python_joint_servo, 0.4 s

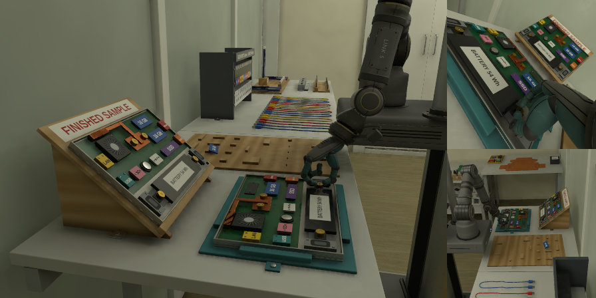R joints -88 38 -13 127 -104 23 168, 228 347 787, -4 9 -99, 97 25 -2, 5, tips 15 27 90, 15 50 92, 6 38 53. Torso joints 558. Base. Camera 254 1166 1124, 22 -93 -30, -97 -23 -1
arm.servo_j([-1.532, 0.669, -0.221, 2.222, -1.822, 0.396, 2.937])
arm.gripper.move(0.005)
arm.move_thumb(0.015, 0.027, 0.090)
arm.move_index(0.015, 0.050, 0.092)
arm.move_middle(0.006, 0.038, 0.053)
torso.move(0.558)
base.move(0.000, 0.000, 0.000)

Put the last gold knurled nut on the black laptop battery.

arm.gripper.move(0.006)
arm.move_thumb(0.015, 0.025, 0.090)
arm.move_index(0.015, 0.051, 0.092)
